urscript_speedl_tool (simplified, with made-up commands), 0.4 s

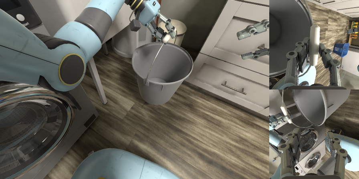R 330 222 315, -74 64 23, 50 74 -46, 56. L 131 253 415, 74 65 -20, 55 -74 -38, 18. Head 21 55. Camera 821, 0 82 57, 100 0 0

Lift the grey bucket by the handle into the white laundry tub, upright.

right: speedl(in_tool([-0.021, -0.066, -0.059, 0.00, 0.00, 0.00]), a=5)
right: rq_move(117)
left: speedl(in_tool([0.015, 0.068, -0.057, 0.00, 0.00, 0.00]), a=5)
left: rq_move(234)
set_head([0.00, 0.00])
